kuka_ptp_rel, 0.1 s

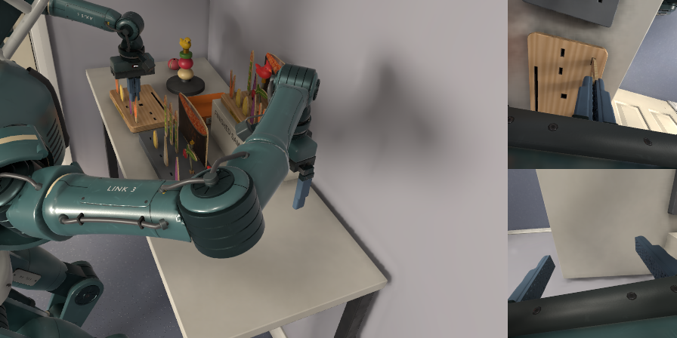R joints 121 54 -110 96 -72 93 -141, 468 -293 240, 0 0 -100, 0 100 0, 110. L joints 111 65 -118 106 -84 80 -56, 432 336 110, -1 1 -100, -100 8 1, 3. Torso joints 355. Base. Camera 15 -776 783, 49 61 -62, 82 -56 10

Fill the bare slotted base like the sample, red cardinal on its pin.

L: PTP_REL {A1 -0.38, A2 -0.04, A3 -0.10, A4 -0.03, A5 -0.25, A6 -0.39, A7 0.03}
L: GRIP(0.1)
